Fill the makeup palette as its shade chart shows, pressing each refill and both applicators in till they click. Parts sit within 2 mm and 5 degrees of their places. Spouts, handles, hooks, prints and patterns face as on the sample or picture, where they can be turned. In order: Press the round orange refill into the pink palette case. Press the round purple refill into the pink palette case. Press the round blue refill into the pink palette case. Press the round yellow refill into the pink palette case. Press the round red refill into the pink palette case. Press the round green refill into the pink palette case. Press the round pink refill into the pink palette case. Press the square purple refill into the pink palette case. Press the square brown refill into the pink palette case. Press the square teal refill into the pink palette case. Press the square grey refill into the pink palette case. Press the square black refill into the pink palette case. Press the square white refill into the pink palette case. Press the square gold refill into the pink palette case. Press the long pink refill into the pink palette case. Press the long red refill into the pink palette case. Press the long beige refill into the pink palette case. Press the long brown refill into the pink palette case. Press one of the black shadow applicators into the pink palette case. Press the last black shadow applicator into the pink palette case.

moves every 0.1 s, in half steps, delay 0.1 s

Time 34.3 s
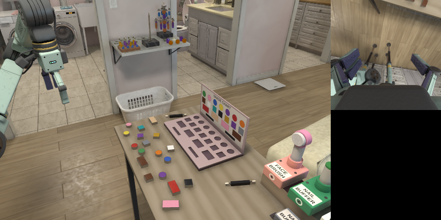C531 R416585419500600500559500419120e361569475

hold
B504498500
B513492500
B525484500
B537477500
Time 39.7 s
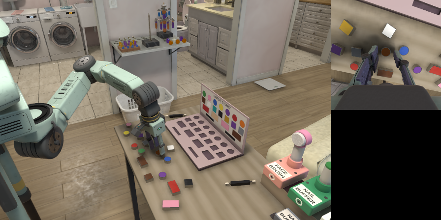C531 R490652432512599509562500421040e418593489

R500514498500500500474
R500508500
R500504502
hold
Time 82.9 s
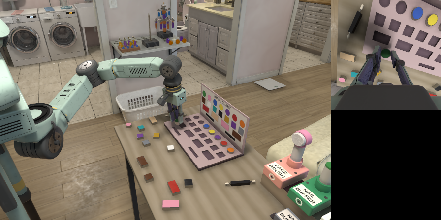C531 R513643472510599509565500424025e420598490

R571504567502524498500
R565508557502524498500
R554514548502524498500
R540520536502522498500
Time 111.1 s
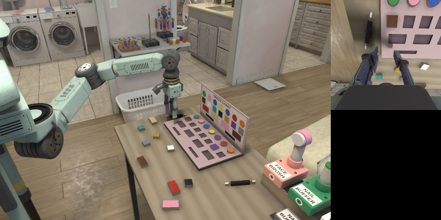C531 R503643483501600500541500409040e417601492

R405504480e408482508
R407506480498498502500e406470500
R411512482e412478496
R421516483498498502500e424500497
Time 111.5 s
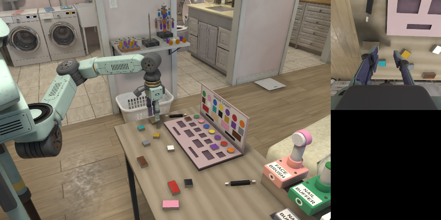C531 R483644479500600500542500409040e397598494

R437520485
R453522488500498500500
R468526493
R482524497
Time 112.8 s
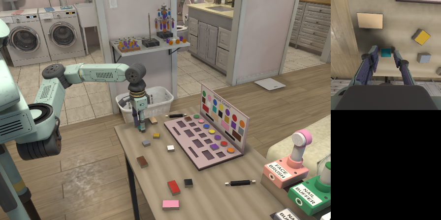C531 R469654476500600500543500410040e381602493

R500504500
hold
hold
hold
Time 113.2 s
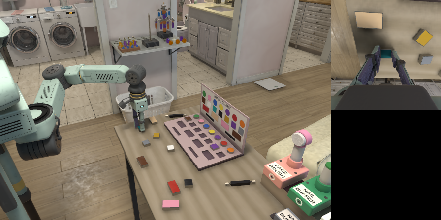C531 R469655476500600500543500410028e381603493

hold
hold
R500482500
R504466500
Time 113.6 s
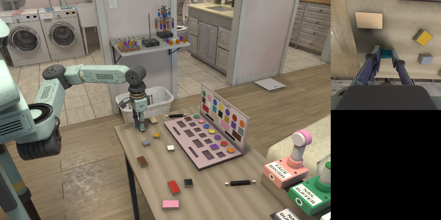C531 R469655476500600500543500410027e381603493

R516458497
R532458495500502500500
R554464492
R574474489500502500500
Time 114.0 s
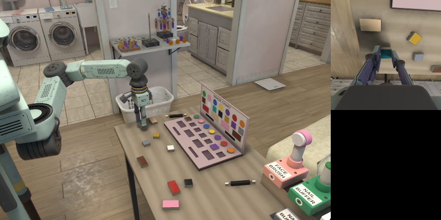C531 R473647475500600500543500410027e385599493

R592486488
R603492486
R607498485502502498500
R611500485
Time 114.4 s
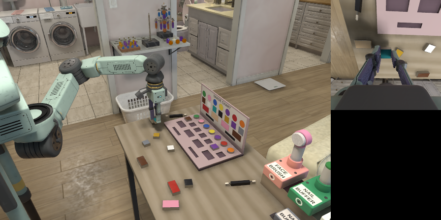C531 R491643473499600499542500409027e404596493

R609502485500502498500
R605502483500502498500
R601506486
R590510488502502498500
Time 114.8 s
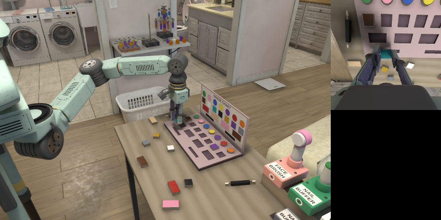C531 R514643470499600499540499408027e426596487

R570518491
R556522492
R538526496
R522522499
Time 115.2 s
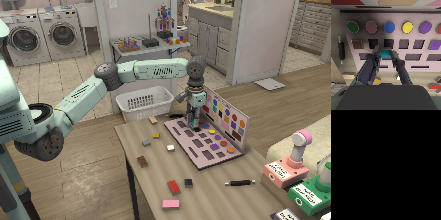C531 R529646467499600500539500408027e441598481

R508514500
R502506500
R500502500500502500500
hold
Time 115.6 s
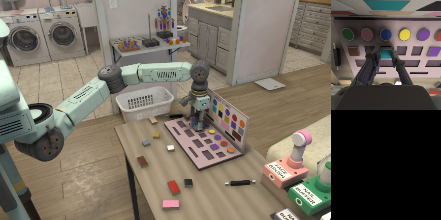C531 R532650467500600500539500408027e444600480

hold
R500502500
R500506500
R500510500
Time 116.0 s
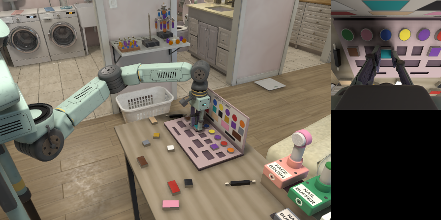C531 R532650467500600500539500408027e444600480

R500512500
R500512500
R500512500
R500516500
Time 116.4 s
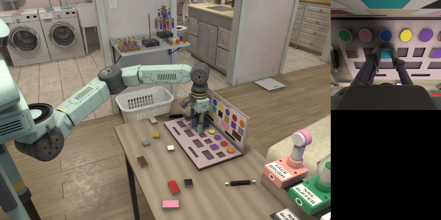C531 R532652467500600500539500408027e444601480

R500524500
R500532500
R500540500
hold
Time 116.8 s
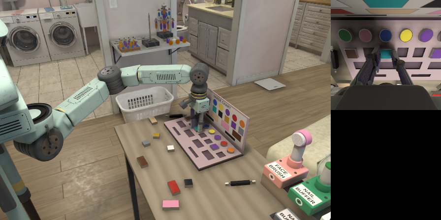C531 R532652467501600500539500408027e443602480

R500540500
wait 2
R500520500
R500504500500500502510
R500500500500500502506
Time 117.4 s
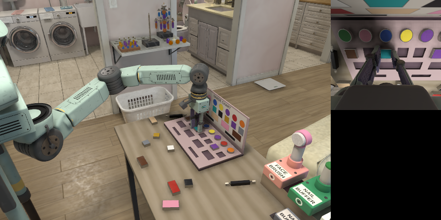C531 R532653467501600500539500408027e443602480

hold
hold
R500496500
R500482500
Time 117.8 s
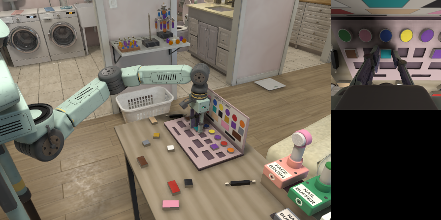C531 R532653467500600500539500408033e444601480

R498466500
R488458495
R472460491500498500507
R451474486500496500500
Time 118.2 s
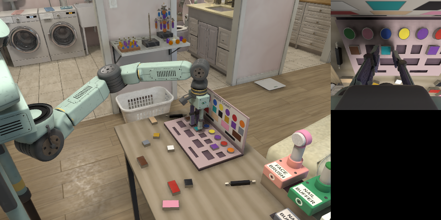C531 R531647466500600500539500408033e443599480

R435490479500496500500
R419498473500496500500
R409500470498496500500
R405500468498496502500
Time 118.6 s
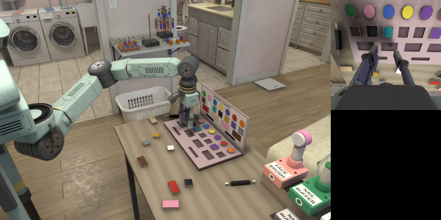C531 R518643462501600501541500409040e432596485

R402502466498496502500
R404504466e423486517
R407506468498496502500e427492515
R413510472e432500513
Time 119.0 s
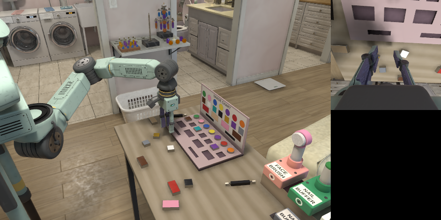C531 R498644456501600500543500410040e415594490

R421516473498496502500
R437520479
R451524482500496502500
R468524489
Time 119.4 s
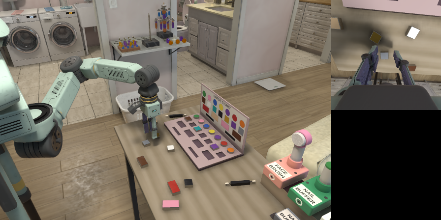C531 R483646450501600500546500411040e402594492

R482522495
R492514498
hold
hold
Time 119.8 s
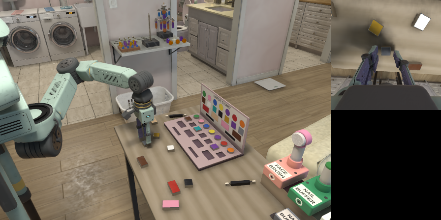C531 R477651449500600501547500412040e398596493

hold
R500512500498496500500
R498522500498494500500
R498522500500496500500
R500514500500498500474
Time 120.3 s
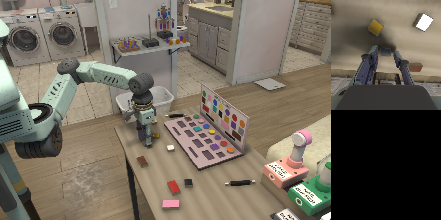C531 R477653449500600499549500413040e398597493

R500508500
R500504500
R500502500
hold
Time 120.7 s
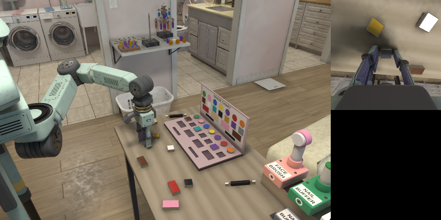C531 R477655449500600499550500413040e398598493

hold
hold
hold
hold
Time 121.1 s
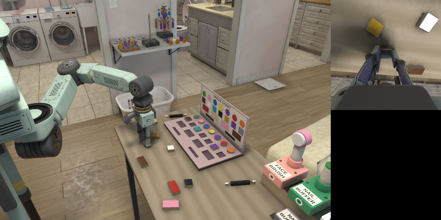C531 R477655449500600499550500413027e398598493

R500482500
R502464500
R514456495
R532460491500502500500
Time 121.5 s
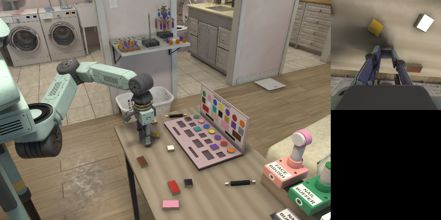C531 R477652449500600500550500413027e398596493

R553466484500504500500
R573472477502504500500
R591484470502504500500
R601492468500504498500
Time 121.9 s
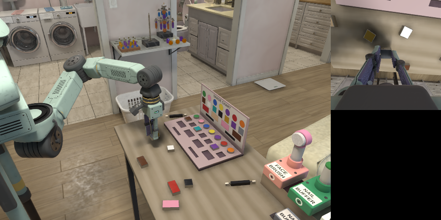C531 R485645446500600499548500412027e410592491

R605498467500504498500
R605500467500504498500
R607502465500504498500
R609502465500504498500
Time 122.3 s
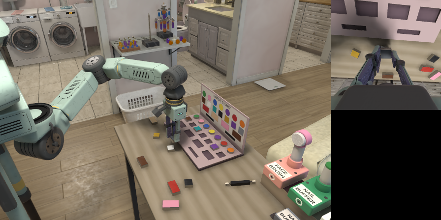C531 R509643439499600500545500411027e431591484

R607502467502504498500
R607502467502504498500
R599506470500504498500
R587514474500504496500
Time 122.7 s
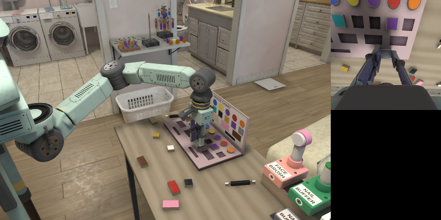C531 R532643431499600500543500410027e452593471

R571518479500504496500
R555524484502504498500
R536526490
R520524495500502498500
